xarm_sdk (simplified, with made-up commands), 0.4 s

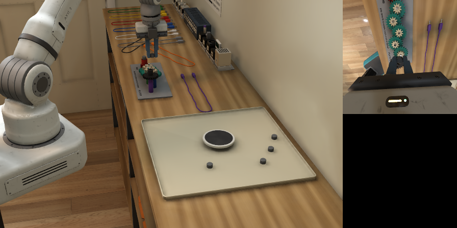R 645 225 143, 0 0 -100, 87 -50 0, 17. Base. Camera -367 -1116 837, 55 67 -49, 77 -64 -1
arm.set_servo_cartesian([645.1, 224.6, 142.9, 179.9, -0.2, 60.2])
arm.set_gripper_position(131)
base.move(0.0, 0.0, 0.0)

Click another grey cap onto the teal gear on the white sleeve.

arm.set_servo_cartesian([698.6, 310.4, 118.4, 179.9, -0.6, 59.9])
arm.set_gripper_position(69)
